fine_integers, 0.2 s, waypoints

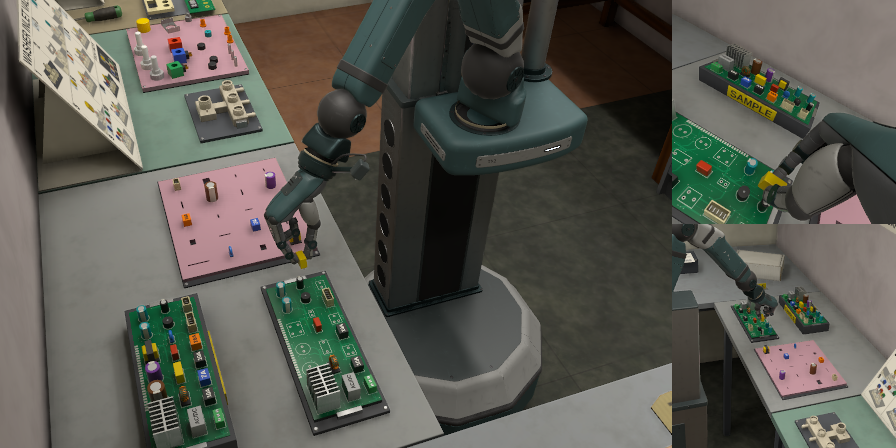R 297 -454 96, 30 7 -95, 0 -100 -7, 1, tips 15 35 124, 16 56 125, 6 45 63. Base. Camera 1101 -660 909, -70 24 -67, 32 95 0
29677,-45427,9552,-30352,95,-4699,89,1538,3483,12395,1628,5627,12537,646,4517,6348,0,0,0

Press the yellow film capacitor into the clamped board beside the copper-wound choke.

29646,-45525,9568,-30367,120,-4682,0,1625,4601,12032,1790,4634,12199,645,4514,6329,5309,3,12
